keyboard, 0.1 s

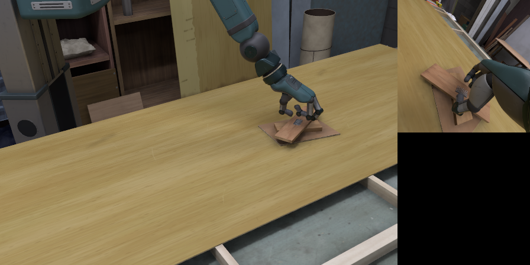R 252 536 948, 11 99 11, 83 -3 -56, 23, tips 16 18 106, 17 70 108, 6 44 74. Camera 602, -2 51 86, 100 4 0

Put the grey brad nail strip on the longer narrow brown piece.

> a5 r14 w2 x5
